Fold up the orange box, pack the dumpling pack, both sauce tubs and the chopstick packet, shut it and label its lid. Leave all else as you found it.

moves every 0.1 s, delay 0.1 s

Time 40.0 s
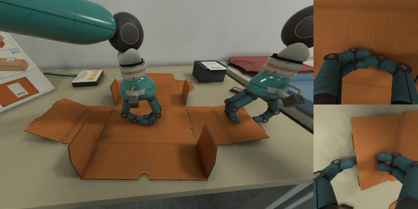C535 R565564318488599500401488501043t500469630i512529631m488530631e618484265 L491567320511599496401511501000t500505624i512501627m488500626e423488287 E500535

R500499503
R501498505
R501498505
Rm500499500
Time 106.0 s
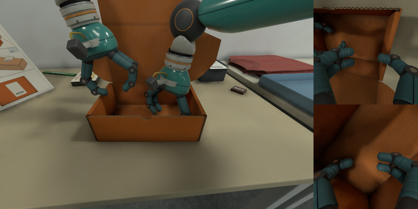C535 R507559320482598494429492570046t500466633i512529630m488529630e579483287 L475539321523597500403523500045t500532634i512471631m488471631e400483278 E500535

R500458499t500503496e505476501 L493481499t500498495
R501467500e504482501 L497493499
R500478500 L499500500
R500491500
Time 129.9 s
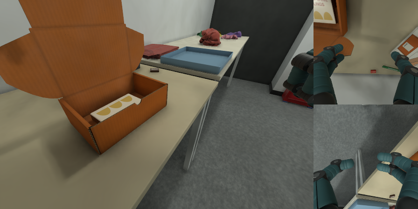C535 R561528287486599507401486500043t500469629i512529630m488529630e632453246 L425504292486598511442501419098t500562646i512448647m488447647e373435243 E500535

L442518520502497503500t500492500i500505500m500505500
L444525525501497503500t500491500i500504500m500504500
L446528528501498503500t500490500
L447529530502498503500t500500499i500501500m500501500e500506505
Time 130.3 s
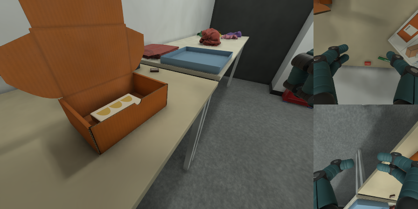C535 R561528287486599507401486500043t500469629i512529630m488529630e632453246 L399510299481597512446500416079t500552646i512456647m488456647e368440232 E500535

L448530530t500496500i500507500m500507500e502504511
L448531530502499501500t500499500i500501500m500501500
L447531530502499501500t500495500
L447531529i500500499m500501500
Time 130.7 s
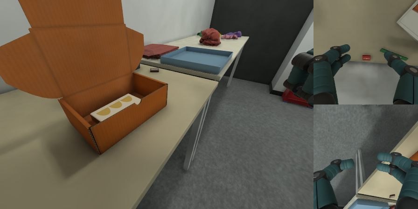C535 R561527287486599507401486500043t500469629i512529630m488529630e632453246 L376523312478597513448500415070t500547646i512461647m488460647e368443236 E500535

L447530529501500501500t500489499i500507499m500507499
L446530528t500499500i500500499m500501500
L448530527501500501500t500500499i500497500m500497500
L455531523t500503500e513528532
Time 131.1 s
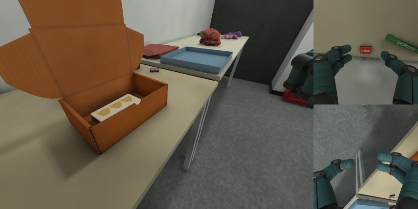C535 R561528287486599507401486500043t500469629i512529630m488529630e632454246 L352536323477596513448499415060t500540645i512463646m488463646e370450247 E500535

L467531518
L482527511
L494520505
L499512502
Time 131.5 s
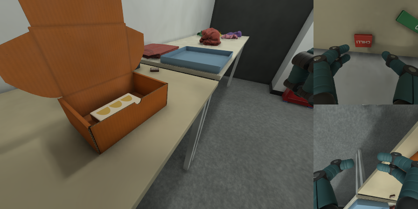C535 R561527287486599507401486500043t500469629i512529630m488529630e632453246 L337548330477596513448499415067t500543645i512458646m488458647e375462258 E500535

hold
L501500501
L501500500
L500501500
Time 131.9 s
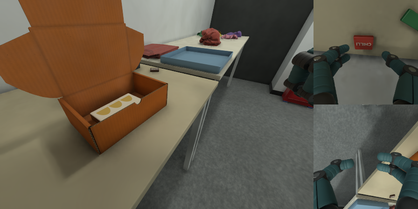C535 R561527287486599507401486500043t500469629i512529630m488529630e632453246 L337551331476596514448500415068t500543645i512458646m488458647e376464259 E500535

L500506502501499500500
L501512504
L501518503
L500521503
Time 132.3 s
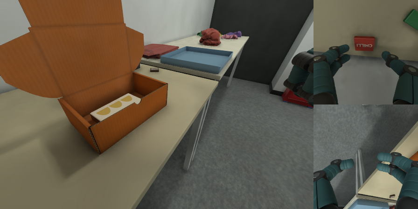C535 R561527287486599507401486500043t500469629i512529630m488529630e632453246 L337554331476596514449500414068t500543645i512458646m488458647e377466260 E500535

L499519501
L500514500
L500508500
Li500499501
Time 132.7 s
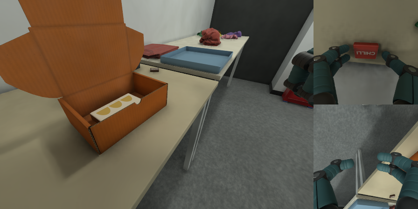C535 R561527287486599507401486500043t500469629i512529630m488529630e632453246 L337561332477596515449501414067t500543645i512459645m488458647e378472262 E500535

L500507499i500499502
Li500498502
L500506499498500501500t500496500i500504502m500504500
Lt500495500i500505501m500505500
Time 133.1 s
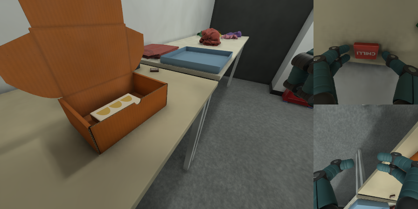C535 R561527287486599507401486500043t500469629i512529630m488529630e631453247 L337561333477596516449502414067t500543645i512459645m488458647e378473262 E500535

Lt500495500
Lt500495500i500505501m500505500
Lt500495500m500505500
Lt500495500m500505500
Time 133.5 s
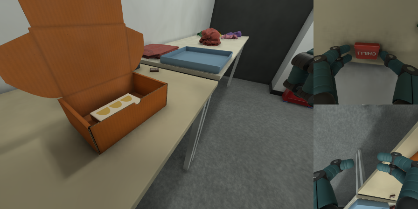C535 R561527287486599507401486500043t500469629i512529630m488529630e631453247 L337561333477596516449502414060t500538645i512461645m488463647e378472262 E500535

Lt500495500i500505501m500505500
Lt500495500m500505500
Lt500495500i500500501m500505500
Lt500499500m500501500
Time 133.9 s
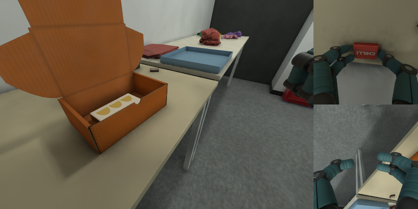C535 R561527287486599507401486500043t500469629i512529630m488529630e631453247 L337561333477596516449502414052t500533645i512461646m488468647e378472262 E500535

Lt500497500i500503501m500502500
Lt500494499i500506501m500505499
Lt500491498i500508500m500508498
Lt500492498
Lt500492498i500509500m500509498
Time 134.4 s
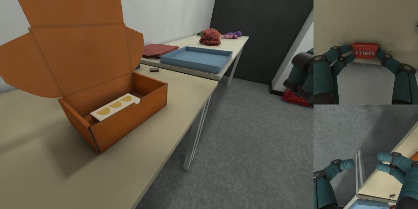C535 R561527287486599507401486500043t500469629i512529630m488529630e631453246 L337561333477596516449502414048t500530645i512461645m488469647e378472262 E500535

Lm500510498
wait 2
L499505496
L498503496
L498502497
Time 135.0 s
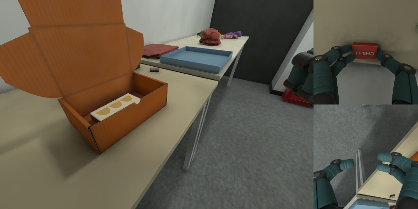C535 R561527287486599507401486500043t500469629i512529630m488529630e632453246 L337561333477596516449502414047t500530645i512463645m488468647e378472262 E500535

L499501498
L499501498
Lt500492498i500504500m500511498
L500499499
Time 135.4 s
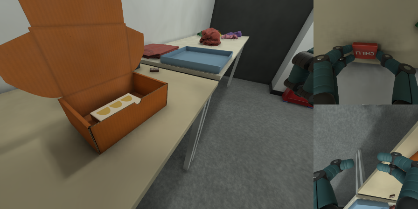C535 R561527287486599507401486500043t500469629i512529630m488529630e632453246 L337560332477596515449501414045t500530645i512466646m488469646e378472262 E500535

L500496499
L500489499
L500484500t500492499i500506499m500506499
L500482500
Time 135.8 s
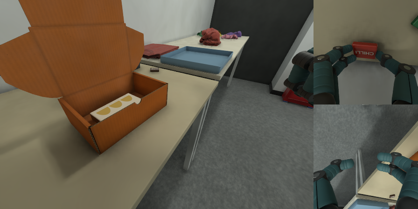C535 R561527287486599507401486500043t500469629i512529630m488529630e632453246 L337557332476596515449500414043t500529645i512465646m488472646e378470261 E500535

L501485500
L500492500
L500498500
hold
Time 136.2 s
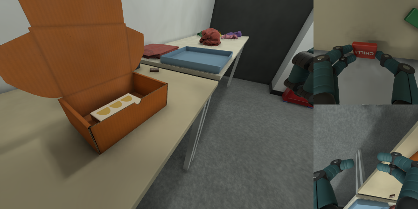C535 R561527287486599507401486500043t500469629i512529630m488529630e632453246 L337552332476596514449500414043t500529645i512465646m488472646e376466260 E500535

hold
L512493496e497485495
L526485491500501500500e493471488
L539477485499502500500e490466479
L546475481499503500500e489470476
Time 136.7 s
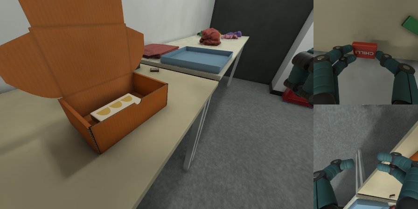C535 R561527287486599507401486500043t500469629i512529630m488529630e632453246 L343549331476596515448500414043t500529645i512465646m488472646e375460257 E500535

L548472480e491472476
L548471479500502499500
L548470479499502499500
L547470478499502500500
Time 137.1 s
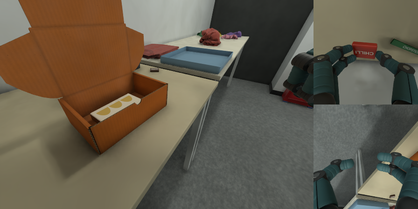C535 R561527287486599507401486500043t500469629i512529630m488529630e632453246 L363537322477596516445500416043t500529645i512465646m488472646e371448246 E500535

L547470477499502500500
L546470476499502500500
L546470476499502499500
L546471476499502499500
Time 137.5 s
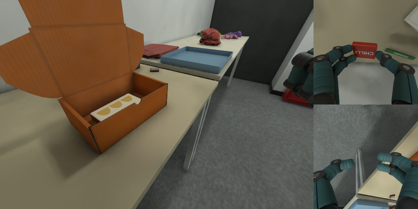C535 R561527287486599507401486500043t500469629i512529630m488529630e632453246 L383524312477596516443500418043t500529645i512465646m488472646e369442238 E500535

L547472477499502500500
L548473478499502500500e506489505
L550475480499502500500e508487511
L551479483499502500500e513487520
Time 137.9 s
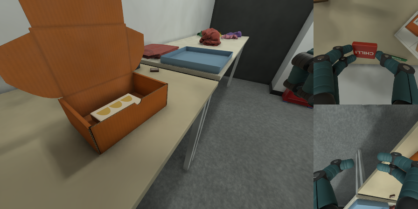C535 R561527287486599507401486500043t500469629i512529630m488529630e632453246 L404511302478596517440500420043t500529645i512465646m488472646e370439237 E500535

L553485489499502500500e518486529
L555492496499502499500e525486537
L554503506
L551513515500501500500
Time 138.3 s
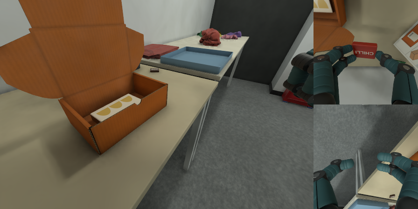C535 R561527287486599507401486500043t500469629i512529630m488529630e632453246 L427505297478596517438500422043t500529645i512465646m488472646e378433249 E500535

L545522524500501500500
L539529531500501499500
L533533535500501499500
L529536537e535519533
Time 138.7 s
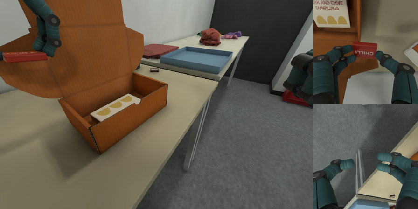C535 R561528287486599507401486500043t500469629i512529630m488529630e632453246 L447513307478596517437499422043t500529645i512465646m488472646e394435270 E500535

L524538537e533521528
L520538535
L513538526
L508539517
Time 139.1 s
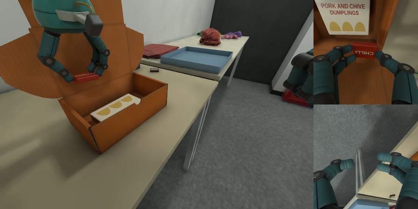C535 R561527287486599507401486500043t500469629i512529630m488529630e632453246 L458529322478596517437499423043t500529645i512465646m488472646e409444282 E500535

L503538508
L500535503
L499529500e505515504
L500523500
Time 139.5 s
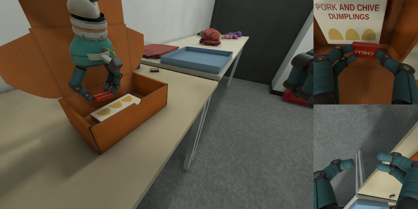C535 R561528287486599507401486500043t500469629i512529630m488529630e632453246 L461546327478596517436499423043t500529645i512465646m488472646e414455287 E500535

L500515500
L500510500
hold
L500502499
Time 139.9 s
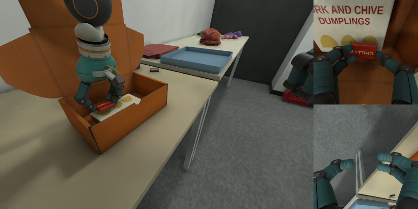C535 R561527287486599507401486500043t500469629i512529630m488529630e632453246 L460553327478596518436500423043t500529645i512465646m488472646e415459288 E500535

hold
hold
Lt500496499i500503499m500503500
Lt500499500i500500501m500500501
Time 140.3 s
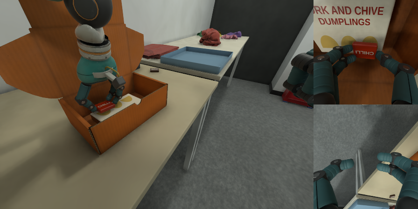C535 R561528287486599507401486500043t500469629i512529630m488529630e632453246 L461553327479596518436500423044t500529645i512465646m488472646e415459288 E500535

Lt500502500i500498500m500498500
Lt500503500i500497500m500497500
Lt500504500i500496500m500495500
Lt500510500i500492500m500489501
Lt500510500m500485501
Li500496500m500485501
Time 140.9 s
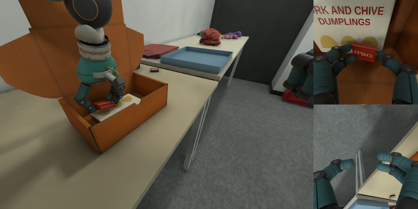C535 R561528287486599507401486500043t500469629i512529630m488529630e632453246 L461553327479596518436500423052t500534646i512461647m488469646e415459288 E500535

Li500501500
Lm500499500
Lm500503500
hold
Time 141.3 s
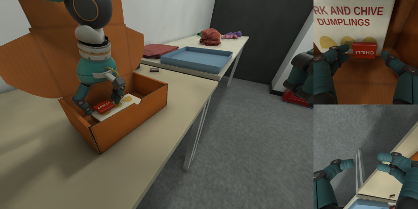C535 R561527287486599507401486500043t500469629i512529630m488529630e632453246 L460553327479596518436500423068t500542646i512458647m488455647e415459288 E500535

L500496500
L500490500
L500480500
L501469498
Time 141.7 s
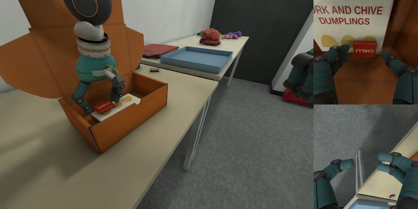C535 R561527287486599507401486500043t500469629i512529630m488529630e632453246 L461551327479596518436500423066t500542646i512459647m488458647e415458288 E500535

L502463490500498500500e493475494
L502465476499494499500e492474492
L500474466499491499500
L499485464499490499500
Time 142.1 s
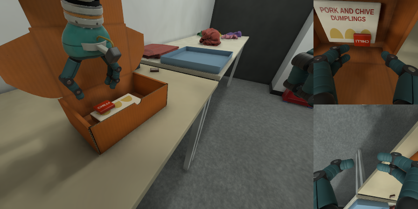C535 R561527287486599507401486500043t500469629i512529630m488529630e632453246 L461537322479596517439500420066t500542646i512459647m488458647e412448285 E500535

L499495472498492499500
L500498487
hold
L500500500
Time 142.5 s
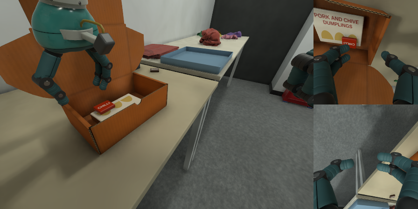C535 R561528287486599507401486500043t500469629i512529630m488529630e632453246 L461533310479597513448500414066t500542646i512459647m488458647e409445283 E500535

hold
Lt500502500i500498500m500499500
Lt500510502i500491502m500491502
Lt500518503i500483502m500479502
Lt500528501i500473501m500476501
Lt500524498i500479499m500477498
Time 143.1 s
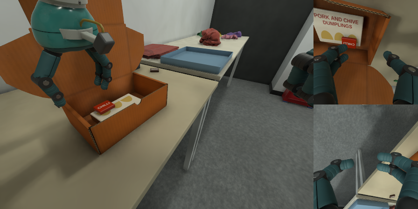C535 R561527287486599507401486500043t500469629i512529630m488529630e632453246 L461533310479597513448500414083t500550647i512451648m488450649e409445283 E500535

Li500484498m500485498
Lt500507498i500492498
hold
hold
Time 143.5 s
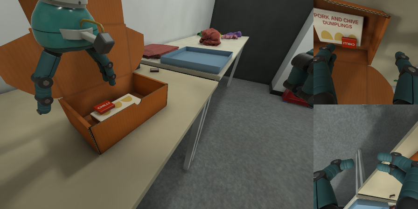C535 R561527287486599507401486500043t500469629i512529630m488529630e632453246 L461533310479597513448500414126t500574646i512428647m488427647e409445283 E500535

L494488492500499500500t500489500i500508500m500508500
L486474482500497500500t500488500i500511500m500512500
L478461474500495500500t500489499i500511499
L471456469499493499500t500492499i500510499m500509499e466472467
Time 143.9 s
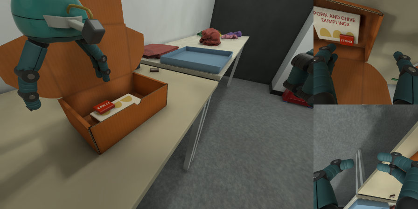C535 R561527287486599507401486500043t500469629i512529630m488529630e632453246 L458527307478597513450500413116t500567646i512434647m488433648e405442280 E500535

L464456469499491499500t500493499i500511499m500510499
L457462472499489499500t500494500i500512500m500510499
L450470477499486499500t500494500i500513500m500511500
L444479482498484498500t500494500i500513495m500512498
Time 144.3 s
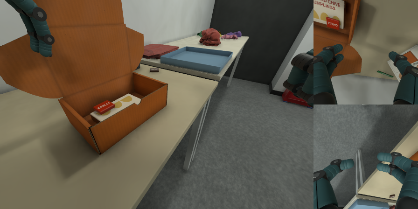C535 R561528287486599507401486500043t500469629i512529630m488529630e632453246 L443509294479597510461501408094t500557645i512447646m488445647e388432263 E500535

L439491488498483498500t500493500i500513491m500513494
L436501495499482498500t500492500i500514485m500513489
L437512501499482498500t500491498i500512488m500513486
L438519506500482498500t500491495i500509493m500511490
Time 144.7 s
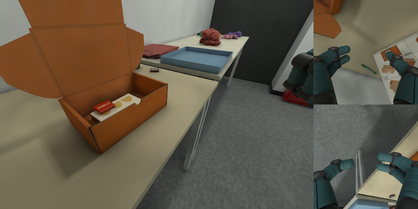C535 R561527287486599507401486500043t500469629i512529630m488529630e632453246 L417504288482598503486500401071t500550645i512464638m488461641e371436239 E500535

L440525510500483498500t500491491i500503497m500503494
L441529512500484498500t500490488i500503499m500503498
L442532512501484498500t500488488m500503499
L443534513501484498500t500490492i500501500
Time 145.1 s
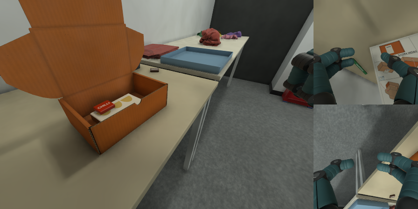C535 R561527287486599507401486500043t500469629i512529630m488529630e632453246 L391515291486599497512499401050t500538637i512472630m488470631e366441228 E500535

L445534513501485498500t500497502i500503499m500504499e501504507
L445535513501485498500t500506504i500500501m500501500
L445534512502485499500t500501499i500500501
L443535509502485499500t500498496i500499500
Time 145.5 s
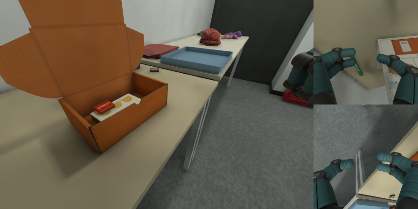C535 R561527287486599507401486500043t500469629i512529630m488529630e632453246 L366529297490599495535499406041t500531633i512474630m488474630e366444230 E500535

L442532506502486498500
L442530503501487498500
L452528500501489499500t500498500
L463528498502491500500
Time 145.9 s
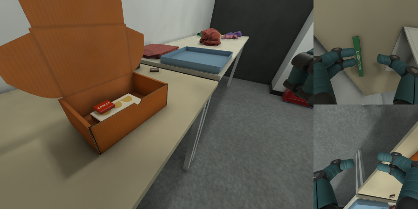C535 R561527287486599507401486500043t500469629i512529630m488529630e632453246 L341544299494600495554499416040t500530629i512473630m488473631e367451240 E500535

L479525499
L492520499e503511511
L498511500e503503507
Le501501502
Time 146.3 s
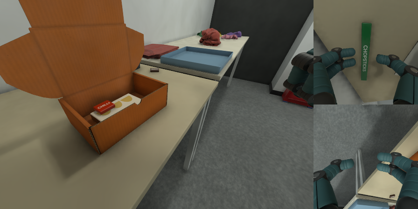C535 R561527287486599507401486500043t500469629i512529630m488529630e632453246 L330554298495600496560500420038t500528629i512473630m488473631e368459246 E500535

L500500500500499500500
hold
hold
hold
